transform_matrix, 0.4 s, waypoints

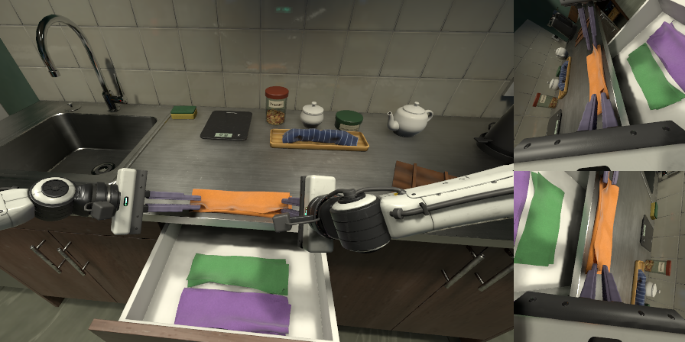R 527 -33 942, 67 29 -68, 71 0 71, 12. L 522 193 939, 47 -74 -48, -71 0 -70, 10. Base. Head 5 40. Camera 155 7 1360, 76 7 -64, 9 -100 0
right matrix: -0.207 0.709 0.675 0.527 0.956 0.000 0.293 -0.033 0.207 0.706 -0.678 0.942; gripper: 0.012
left matrix: -0.516 -0.715 0.471 0.522 -0.674 -0.001 -0.739 0.193 0.529 -0.699 -0.481 0.939; gripper: 0.010
base: 0.000 0.000 0.000
head: 0.089 0.698

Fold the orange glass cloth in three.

right matrix: -0.207 0.708 0.675 0.526 0.956 0.001 0.293 -0.034 0.207 0.706 -0.677 0.943; gripper: 0.014
left matrix: -0.516 -0.715 0.472 0.522 -0.674 0.000 -0.738 0.194 0.528 -0.699 -0.482 0.939; gripper: 0.014
head: 0.087 0.698
